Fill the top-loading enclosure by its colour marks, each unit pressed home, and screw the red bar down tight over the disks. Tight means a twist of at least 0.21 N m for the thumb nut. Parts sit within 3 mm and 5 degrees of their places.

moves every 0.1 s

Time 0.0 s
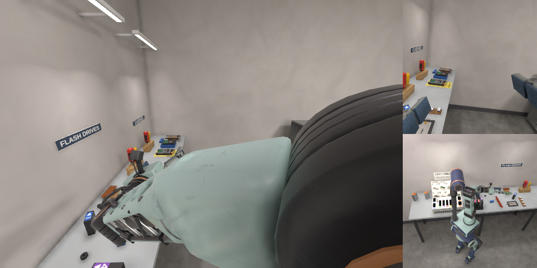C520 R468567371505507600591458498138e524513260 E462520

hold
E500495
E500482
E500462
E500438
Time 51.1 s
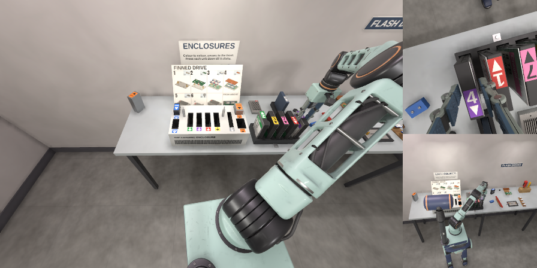C553 R634635379500600500400500499037e590537308 E491553

hold
R500500500500500500463
hold
hold
hold
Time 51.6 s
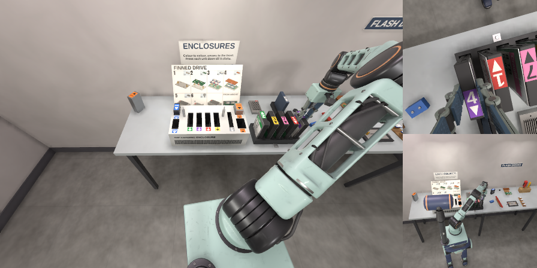C553 R634635379500600500400500499025e590537308 E491553

hold
hold
hold
hold
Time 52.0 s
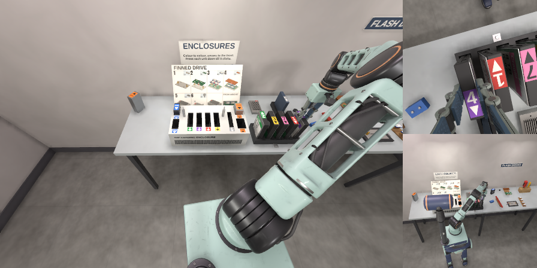C553 R634635379500600500400500499025e590537308 E491553

R500490500
R500480500
R500470500
R500464500
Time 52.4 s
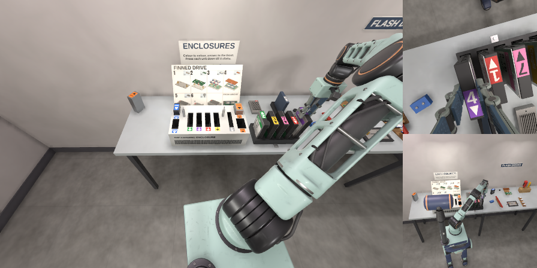C553 R634626379500600500400500499025e589535307 E491553

R501456501e496492495
R500450501e495492496
R500447500e493491498
R498447499500499500500
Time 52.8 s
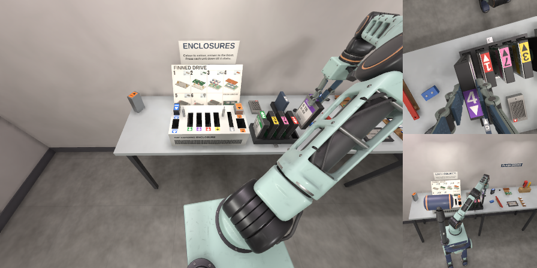C553 R634605379500600500400500499025e586531305 E491553

R491454497500495500500
R482464494500489500500
R471477490500481499500
R463489487499475500500
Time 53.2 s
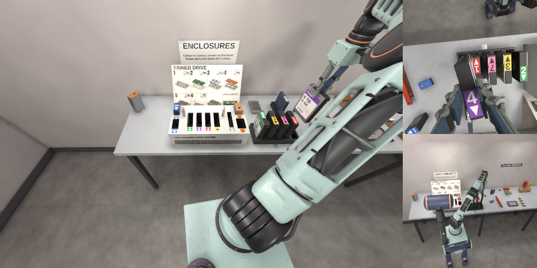C553 R624592376501600500403501477025e581524301 E491553

R458494485499472500500
R459496486499472500500
R459496485499472501500
R457496485498471501500e481482479
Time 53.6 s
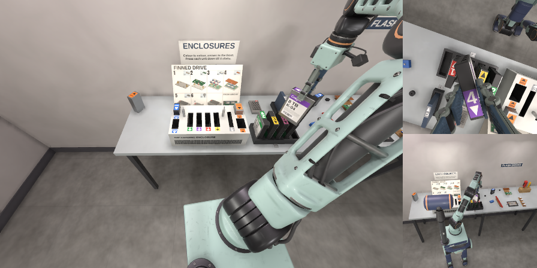C553 R606591369501600499422500438025e571513291 E491553

R458496485499471500500e480484480
R458496487499472500500
R457495489499472500500
R457495491499472500500
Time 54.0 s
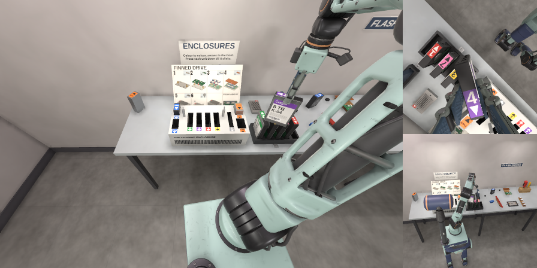C553 R587590364503600499456500410025e560506283 E491553

R458496493499472499500
R459496495500472499500
R458496498500472500500
R458496500499471500500
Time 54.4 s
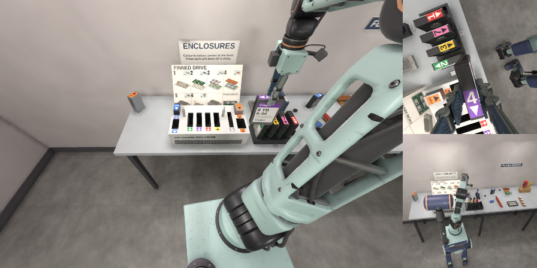C553 R568590362505600500498500400025e550502278 E491553

R459496503499472500500
R458497505500472500500
R458496506501472499500
R458496508501472499500e497500501
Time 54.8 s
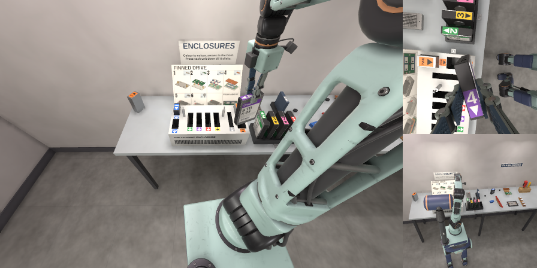C553 R550589365506600503541500409025e544501277 E491553

R458496511500472500500e506502507
R459496514500472501500
R458496516501471501500
R457497517501471500500
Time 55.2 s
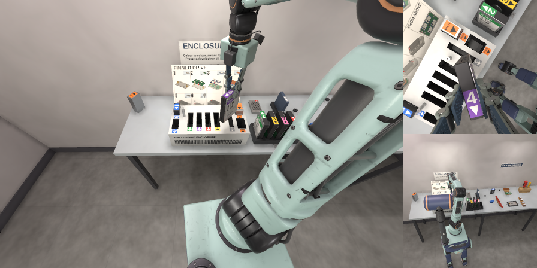C553 R531588371505600505576500435025e547502282 E491553

R458497517501472500500
R458496518501472501500
R458496517501472501500
R459498517502473500500
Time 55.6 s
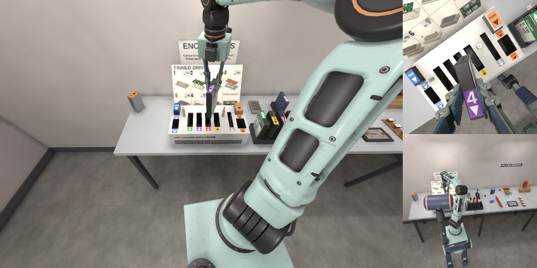C553 R512587379503600508596500473025e551507294 E491553

R461503515502473501500
R468511512501476501500
R480525508500486501500
R491535503
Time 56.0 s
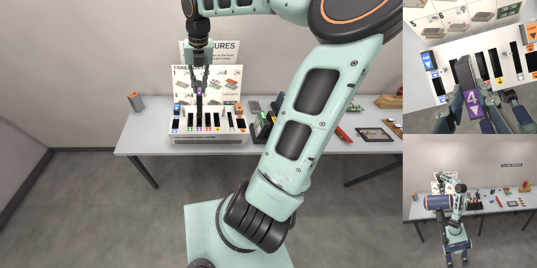C553 R500596383500600509600500501025e552513306 E491553

R498531500
R501519499
R501508499
hold
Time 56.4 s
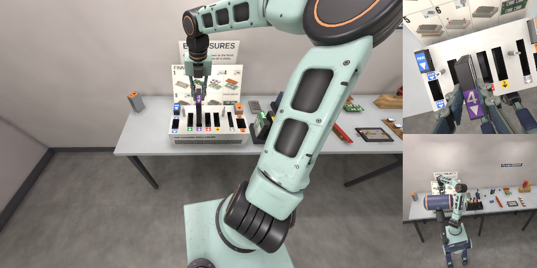C553 R500604383499600509600501501025e553515309 E491553

hold
R500497499501500500500
hold
hold
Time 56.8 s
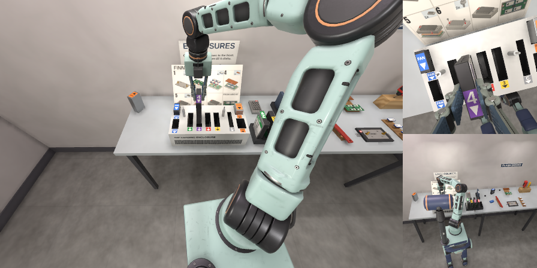C553 R500604383499600510600500500025e553514309 E491553

R500503500e503503504
R499508499
R500508497
R500506496
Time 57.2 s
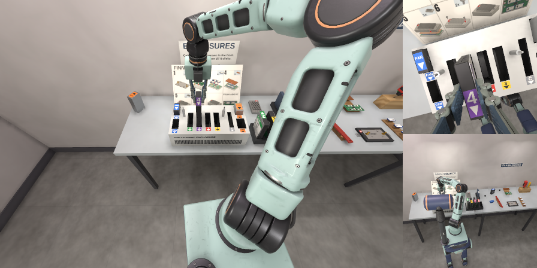C553 R500608383499600510600501500025e554515310 E491553

R500505496
R500506497
R500506500499500500500
R500507503497500500500
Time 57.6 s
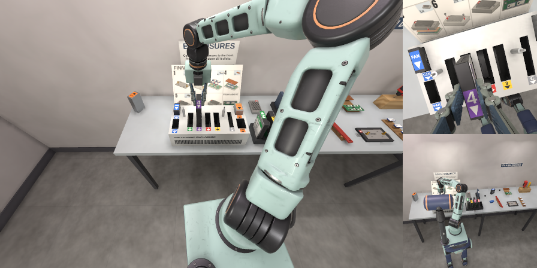C553 R500612383500600509600500500025e554516311 E491553

R500510506496500500500
R500513506496500500500
R500516505497500500500
R500518504498500500500
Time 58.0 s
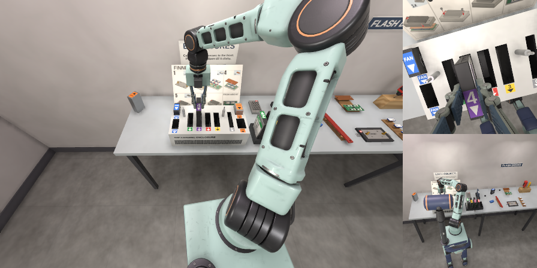C553 R500619385500600502600500500025e554522318 E491553

R500520502499500500500
R500522501
R500522500
R500521499
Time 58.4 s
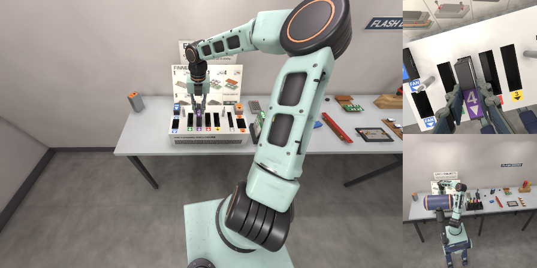C553 R500630385500600502600500500025e554526323 E491553

R500515499
R499510500
R500508500
R500510500
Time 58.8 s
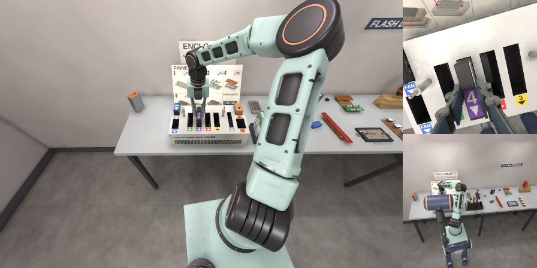C553 R500633386500600502600500501025e553528326 E491553

R500514500
R500517500
R500517500
R500515500
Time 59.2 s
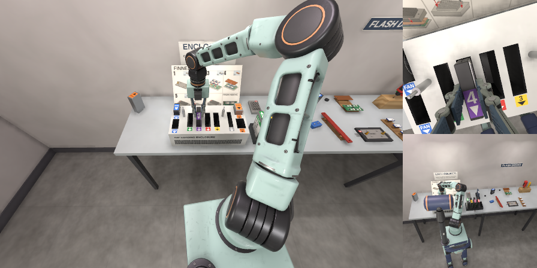C552 R500634386500600503600500501025e553528327 E491553

R500508500
R500500500
R500499500
R499498500
hold
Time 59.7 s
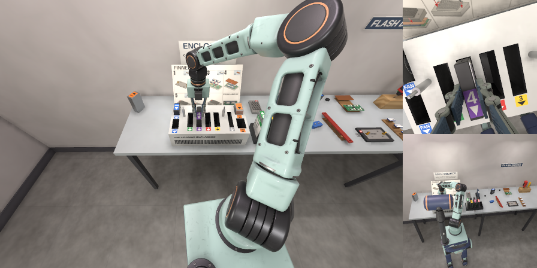C553 R500633385500600503600500501025e553527324 E491553

hold
R500500500499500500510
hold
hold
